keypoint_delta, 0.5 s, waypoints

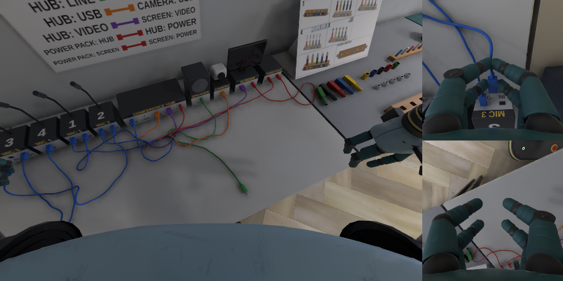R 372 380 172, 0 100 1, -100 0 0, 27, tips 18 -21 131, 19 22 131, -19 22 131, -19 -22 131. L -649 511 160, 1 100 0, -95 1 -30, 0, tips 18 4 130, 19 -6 130, -19 -12 130, -19 13 130. Base. Head 0 60. Camera 571, 0 87 50, 100 0 0

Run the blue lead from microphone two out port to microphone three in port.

R500500501500500499500500499t500499500i500500500m500500500r500499500 L475522522497499497496499500t500471478i500542461m500544463r500457464 B500500500 E500499
